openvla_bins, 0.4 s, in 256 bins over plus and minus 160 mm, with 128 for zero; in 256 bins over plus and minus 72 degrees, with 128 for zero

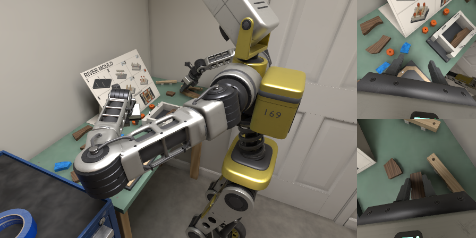R 33 -186 1331, -42 50 76, 66 -41 64, 30. L -202 13 838, -13 35 93, 98 -9 17, 65. Base. Camera 614, 2 -83 -55

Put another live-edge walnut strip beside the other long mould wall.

108 132 74 129 102 110 0 128 128 128 128 128 128 150 128 128 128
